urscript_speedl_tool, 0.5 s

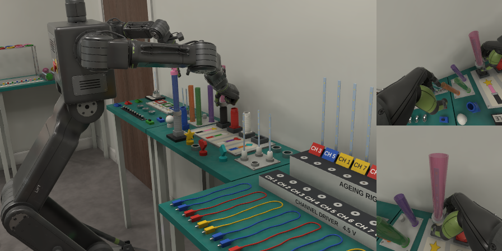R 120 488 1806, -26 81 53, 90 0 44, 21, tips 14 21 124, 16 72 125, 7 43 70, -10 40 63, -21 40 57. L -41 368 1876, 0 100 -1, -71 0 -70, 20, tips 15 -22 124, 15 -72 125, 6 -43 74, -10 -40 66, -21 -39 59. Base. Camera 1352, -2 31 95, 100 6 0

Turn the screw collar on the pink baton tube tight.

speedl(in_tool([-0.001, 0.001, 0.000, 0.08, 0.00, -0.10]), a=5) # right
rq_move(246) # right
set_thumb([0.001, 0.010, 0.000]) # right
set_index([0.001, -0.011, -0.001]) # right
set_middle([0.000, 0.000, 0.006]) # right
set_ring([0.000, 0.000, 0.008]) # right
set_little([-0.001, -0.001, 0.003]) # right
speedl(in_tool([0.001, 0.000, 0.000, 0.00, 0.00, 0.00]), a=5) # left
rq_move(199) # left
set_thumb([0.000, 0.000, 0.000]) # left
set_index([0.000, 0.000, 0.000]) # left
set_middle([0.000, 0.000, 0.000]) # left
set_ring([0.000, 0.000, 0.000]) # left
set_little([0.000, 0.000, 0.000]) # left
set_base([0.000, 0.000, 0.000])
